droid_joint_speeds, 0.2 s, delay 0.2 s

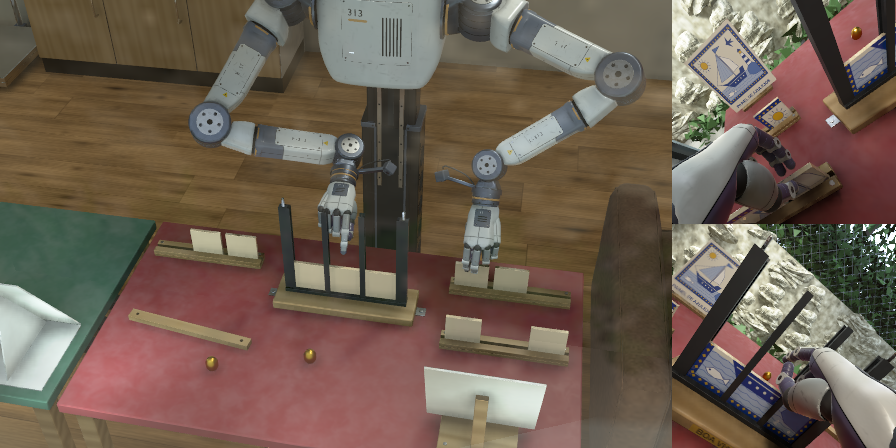R joints 52 25 -108 116 -22 -94 104, 450 -20 129, 50 2 -87, 87 4 50, 0, tips 33 78 95, 29 110 121, 5 41 64, -10 37 59, -22 37 54. L joints 73 66 -123 125 7 -54 99, 413 268 89, 0 0 -100, -100 0 0, 12, tips 15 -33 125, 24 -60 126, 6 -60 126, -10 -40 66, -21 -39 60. Torso joints 823. Base. Camera 1880 337 1419, -74 -19 -64, -22 97 -4

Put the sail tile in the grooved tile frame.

[0.00, 0.00, 0.00, 0.00, 0.00, 0.00, 0.00, 1.00, 0.000, 0.000, 0.000, 0.000, 0.000, 0.000, 0.000, 0.000, 0.000, 0.000, 0.000, 0.000, 0.000, 0.000, 0.000, -0.01, -0.01, 0.00, -0.02, 0.00, 0.02, 0.00, 1.00, -0.002, -0.011, 0.000, 0.000, 0.010, 0.000, 0.000, 0.007, -0.002, 0.000, 0.000, 0.000, 0.000, 0.000, 0.000, 0.000, 0.000, 0.000, 0.00]
